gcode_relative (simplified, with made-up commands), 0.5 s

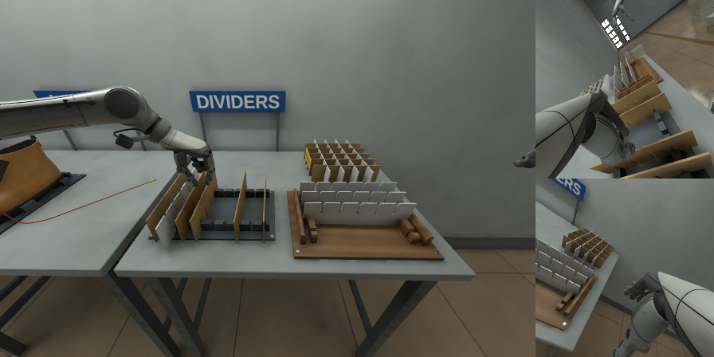R 503 -449 251, 0 0 -100, 100 0 0, 104, tips 9 -10 133, 25 112 135, 7 113 135, -11 113 131. L 556 264 135, 3 -4 -100, -34 94 -4, 5, tips 16 -35 134, 17 -66 136, 7 -47 80, -11 -43 71. Base. Head 9 33. Camera 141 13 439, 83 13 -55, 15 -99 0

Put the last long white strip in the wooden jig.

T1 G91 G1 X-0.2 Y0.5 Z0.3
T2 G91 G1 X-3.7 Y70.1 Z-21.7 A0.4 B0.6 C-10.9 S4.7
